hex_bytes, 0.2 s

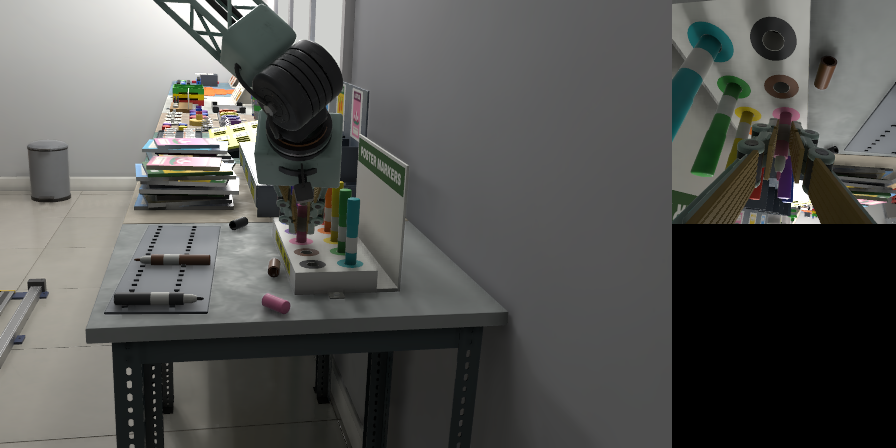R -43 306 1105, 0 71 71, -100 0 1, 16. Base. Camera 388, 1 27 96, 100 -4 0

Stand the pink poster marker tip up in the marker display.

800800800800800800D34800800800
